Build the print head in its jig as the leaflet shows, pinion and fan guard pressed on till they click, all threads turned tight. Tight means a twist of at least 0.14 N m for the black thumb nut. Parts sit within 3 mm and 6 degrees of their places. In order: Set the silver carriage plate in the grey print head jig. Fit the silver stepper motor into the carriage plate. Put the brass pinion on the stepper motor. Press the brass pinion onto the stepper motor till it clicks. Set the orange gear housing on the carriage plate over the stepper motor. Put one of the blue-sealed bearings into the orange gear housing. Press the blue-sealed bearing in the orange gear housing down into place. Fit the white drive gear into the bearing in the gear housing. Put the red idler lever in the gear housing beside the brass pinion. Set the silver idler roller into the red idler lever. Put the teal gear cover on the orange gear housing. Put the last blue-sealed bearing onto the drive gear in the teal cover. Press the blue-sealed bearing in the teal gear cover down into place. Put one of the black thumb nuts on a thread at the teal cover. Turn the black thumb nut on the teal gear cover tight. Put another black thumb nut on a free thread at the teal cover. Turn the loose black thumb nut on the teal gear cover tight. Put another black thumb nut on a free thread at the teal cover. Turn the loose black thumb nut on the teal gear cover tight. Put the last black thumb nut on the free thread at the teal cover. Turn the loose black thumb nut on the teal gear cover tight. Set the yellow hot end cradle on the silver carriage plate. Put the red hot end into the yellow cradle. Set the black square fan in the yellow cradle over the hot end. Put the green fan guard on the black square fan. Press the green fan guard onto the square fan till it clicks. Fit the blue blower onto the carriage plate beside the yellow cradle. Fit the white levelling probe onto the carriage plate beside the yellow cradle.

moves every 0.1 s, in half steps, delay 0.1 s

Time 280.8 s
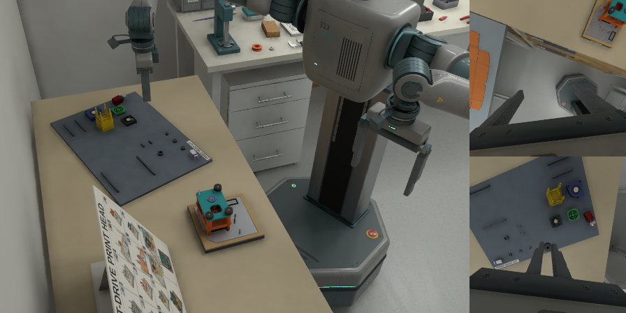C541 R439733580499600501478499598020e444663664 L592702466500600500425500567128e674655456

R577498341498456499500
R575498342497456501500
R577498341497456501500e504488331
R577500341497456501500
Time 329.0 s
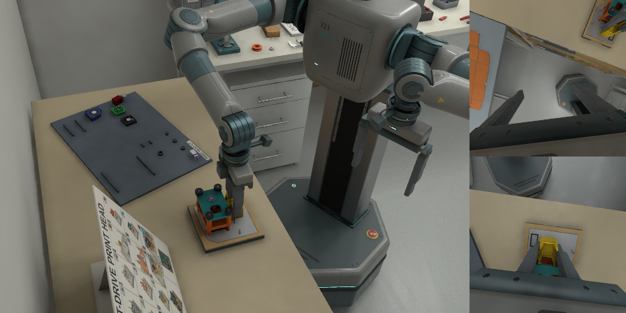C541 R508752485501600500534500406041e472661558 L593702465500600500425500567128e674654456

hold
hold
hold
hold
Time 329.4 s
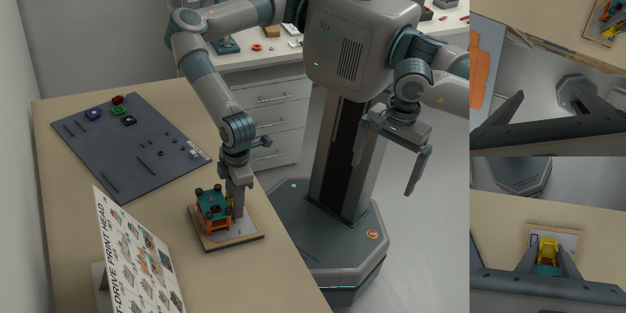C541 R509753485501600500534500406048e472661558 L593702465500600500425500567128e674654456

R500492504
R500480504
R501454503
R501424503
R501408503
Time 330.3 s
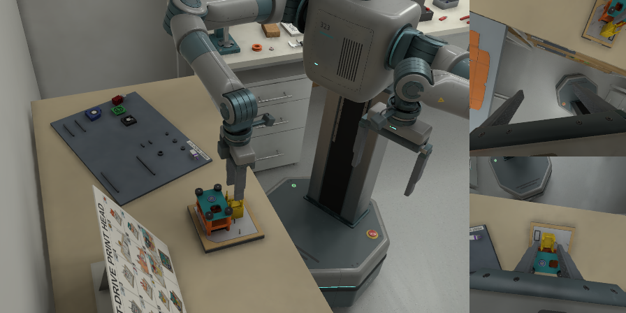C541 R509736485501600500534500406048e472651560 L593702465500600500425500567128e674654456

R461496556500494500500
R437498590500490500500e436486580
R416498620500488500500
R403498638500484500500
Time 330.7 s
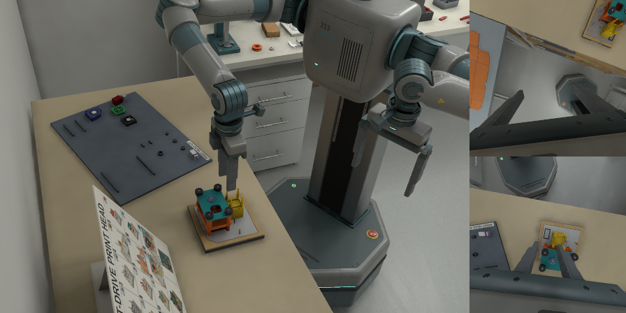C541 R502735494501600500538500408048e466650567 L593702465500600500425500567128e674654456

R399498644500484500500
R399498647500484500500
R399498647500484500500
R398498646502484501500e445508657
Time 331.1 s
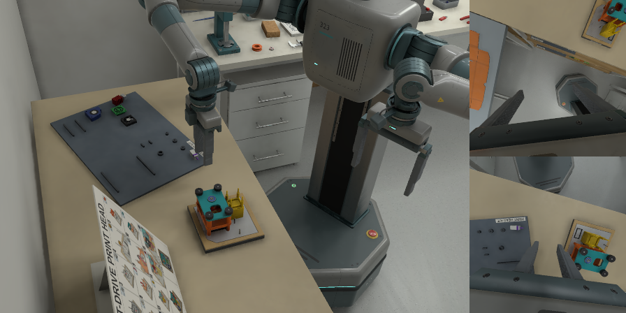C541 R484735518501600499547499411048e452648591 L593702465500600500425500567128e674654456

R398500646503484499500e458508655
R398500646503484499500
R398500646502484501500
R398498646502484501500
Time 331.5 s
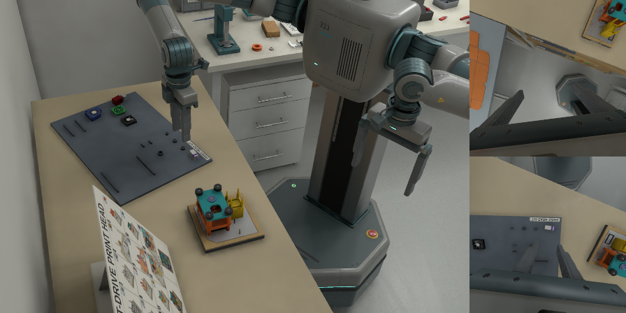C541 R467735543501600500555499416048e443650619 L593702465500600500425500567128e675654456

R398498646502484501500e498526659
R398498646502484501500e508526653
R398498646502484501500e518526653
R398500646502484501500e526530641
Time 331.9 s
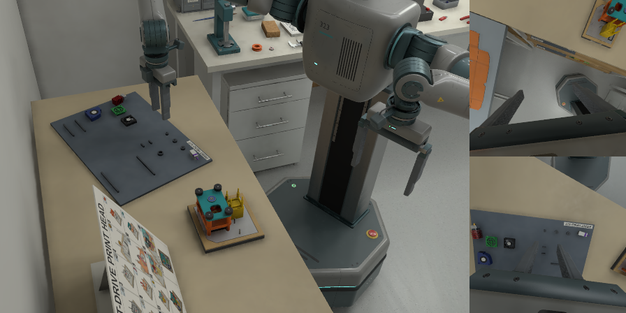C541 R449735567501600500563499422048e442654648 L592702466500600500425500567128e674654456

R399504644502484501500
R399518644502482501500
R399538644502482501500
R403556642502484501500
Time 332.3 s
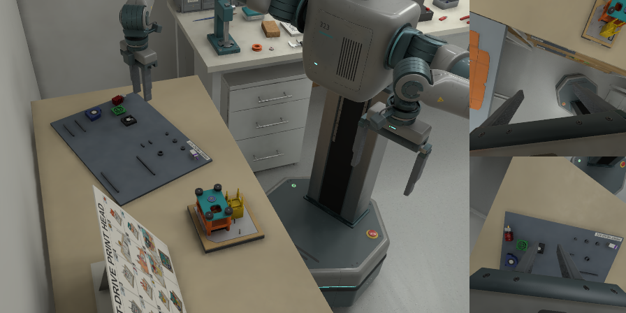C541 R432736591501600500570499429048e447660672 L592702466500600500425500567128e674654456

R405566634501486503500
R419560615501488503500
R438546589501490503500
R462528557
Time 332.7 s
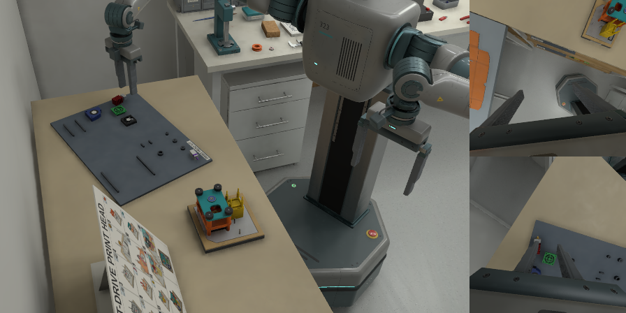C541 R416747613501600500576499435048e454668687 L592702466500600500425500567128e674654456

R482514529502496501500
hold
hold
hold
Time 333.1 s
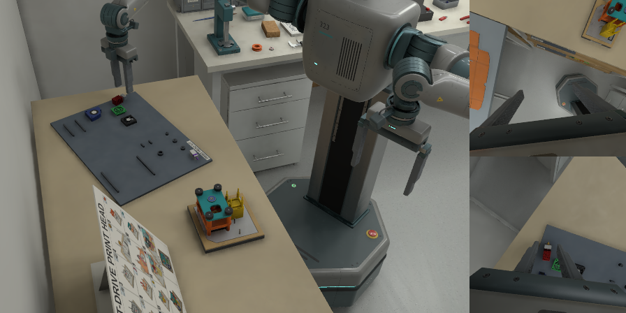C541 R412750618501600500577500437048e455670690 L592702466500600500425500567128e674654456

hold
hold
R503496499
R504496498
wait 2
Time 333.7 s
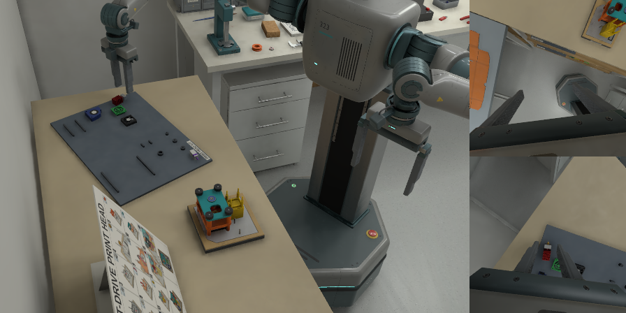C541 R412750618501600501577500436048e455670690 L592702466500600500425500567128e674654456

R503498499
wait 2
R503504499500500500484
R503510499
R501522498
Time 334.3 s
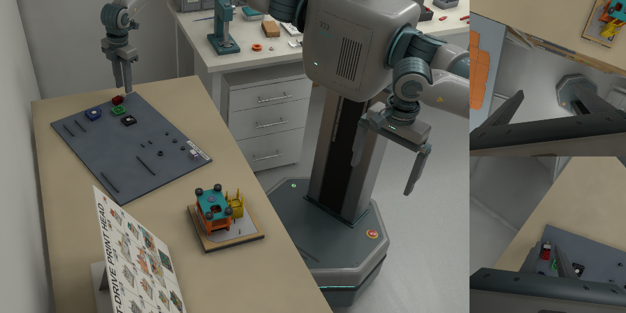C541 R413750618501600501577500436032e455670690 L592702466500600500425500567128e674654456

R500532500
R502538501e495500490
R502534501e496500491
R503522499e497496493
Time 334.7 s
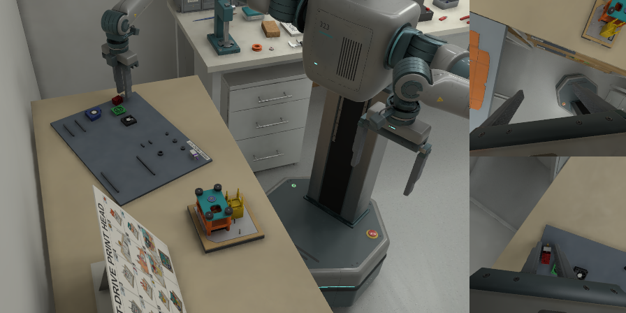C541 R412756618501600501577500436032e455670689 L592702466500600500425500567128e674654456

R503512499
hold
R502500501
hold
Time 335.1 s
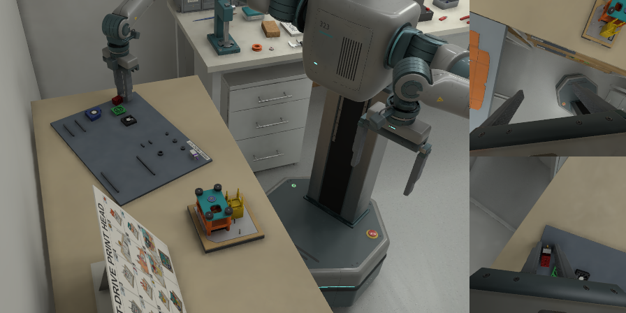C541 R413758618501600501577500436032e454670688 L592702466500600500425500567128e674654456

hold
hold
R502498501499500502468
hold
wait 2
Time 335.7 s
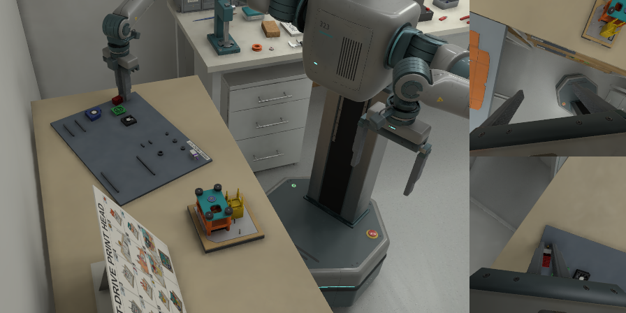C541 R413758618500600500577500436019e454670689 L592702466500600500425500567128e674654456

R503490499
R503480499
R514454485
R531422465500504500500
R556396433500508500500
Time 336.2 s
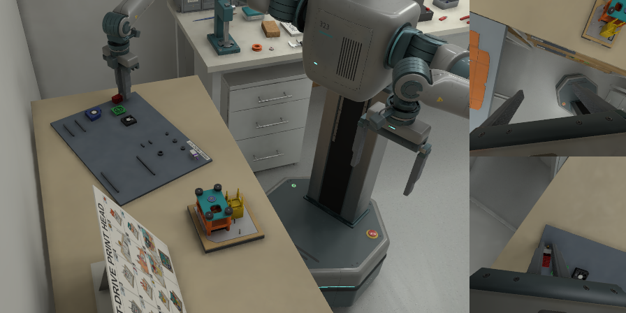C541 R413756617500600500577500436019e455670689 L592702466500600500425500567128e674654456

R580386401501512498500
R599400378501514498500e465450424
R608428367501516498500
R613456363501516498500
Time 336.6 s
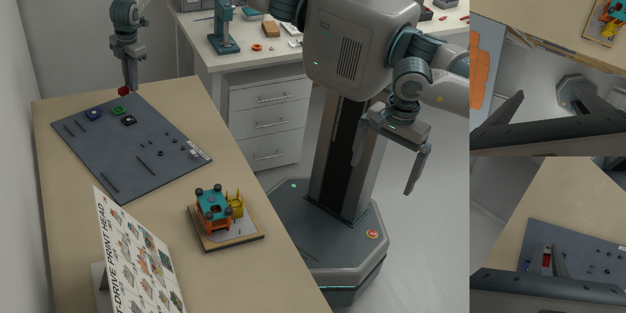C541 R424739603500600500573500432019e451665683 L592702466500600500425500567128e674654456

R613478363499516497500
R613492363498516499500e464462369
R613498363498516499500e469464361
R613500363498516499500e477460347
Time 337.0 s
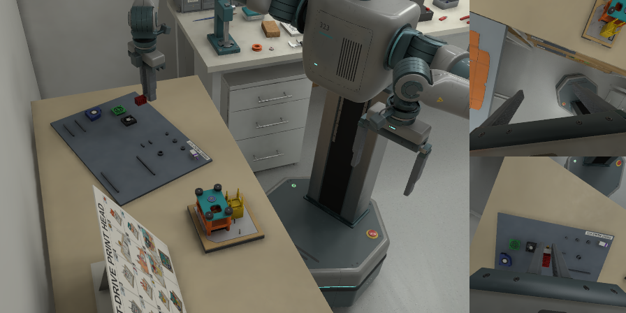C541 R443733580500600501567501425019e445657664 L592702466500600500425500567128e674655456

R614498361498516499500
R613498363498518499500
R613498363498518499500
R611500362498516499500e518480327
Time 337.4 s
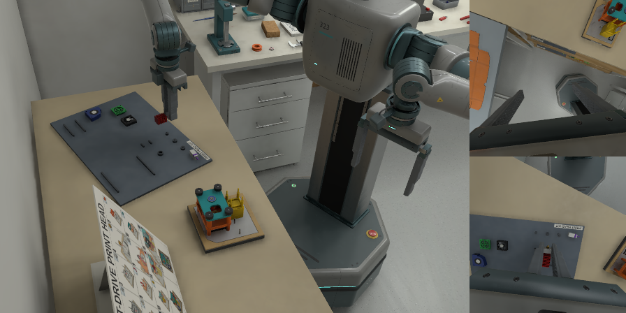C541 R462733556500600501559501419019e442651637 L592702465500600500425500567128e674654456

R611498362498516499500e530482326
R612498365498516499500e542484330
R612498365498516499500e552490337
R610498364498516499500e562496339
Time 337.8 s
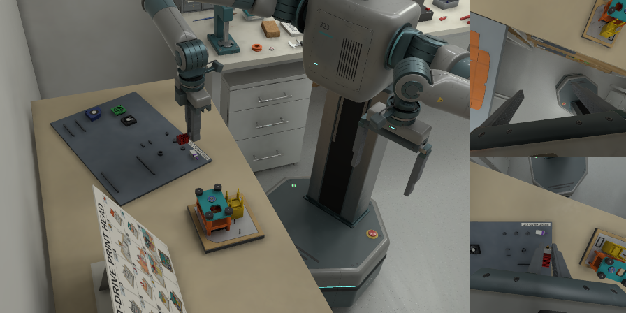C541 R481733533501600502551501414019e446647608 L593702465500600500425500567128e674654456

R610498364498516499500e573498345
R609498365498516499500
R610498368497516501500
R599498378497516501500
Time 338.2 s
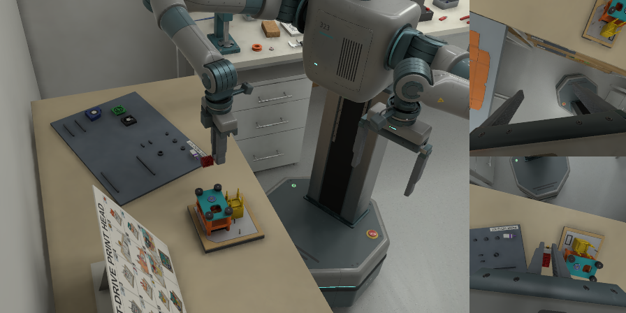C541 R499733509501600502542501409019e458646580 L593702465500600500425500567128e674654456

R586498396497514501500
R561502425
R536504457
R514504481498502499500
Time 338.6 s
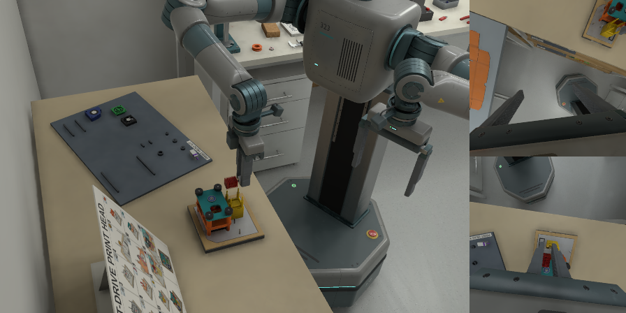C541 R515734490501600502535501406019e472648561 L593702465500600500425500567128e674654456

R505502496498502499500
hold
hold
hold
